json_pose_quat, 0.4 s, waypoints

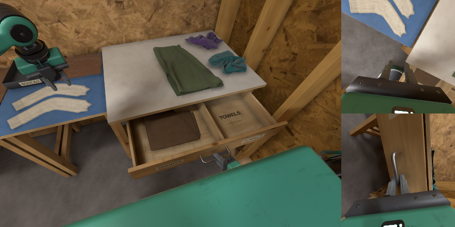R 321 -308 37, 90 14 -42, 42 1 91, 12. L 626 224 371, 16 5 -99, 30 -95 0, 35. Base. Head -17 53. Camera 129 -23 735, 57 -18 -80, -30 -96 0
{"right": {"position": [0.321, -0.308, 0.037], "rotation": [0.339, 0.565, 0.624, 0.421], "gripper": 0.012}, "left": {"position": [0.626, 0.224, 0.371], "rotation": [0.013, -0.985, -0.150, -0.085], "gripper": 0.035}, "base": [0.000, 0.000, 0.000], "head": [-0.300, 0.920]}

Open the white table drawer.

{"right": {"position": [0.258, -0.309, 0.041], "rotation": [0.337, 0.564, 0.626, 0.420], "gripper": 0.000}, "left": {"position": [0.624, 0.224, 0.372], "rotation": [0.012, -0.985, -0.150, -0.086]}, "head": [-0.299, 0.920]}
